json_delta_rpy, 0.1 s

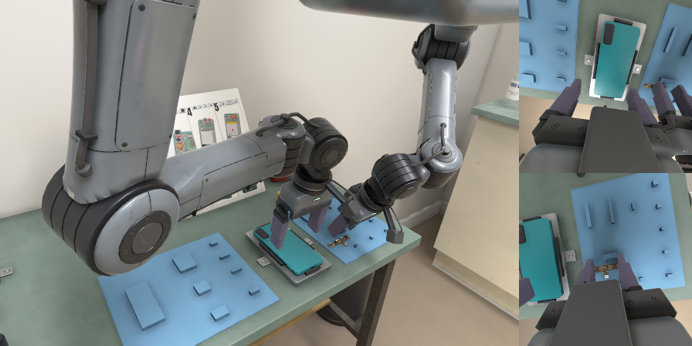R 201 -170 36, 50 -1 -87, -1 -100 1, 42. L 192 -18 88, 17 0 -98, -1 -100 0, 86. Base. Camera -221 378 521, 71 -52 -47, -57 -82 4

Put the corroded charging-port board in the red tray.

{"left": {"position": {"x": 6.8, "y": 15.1, "z": 12.2}}}
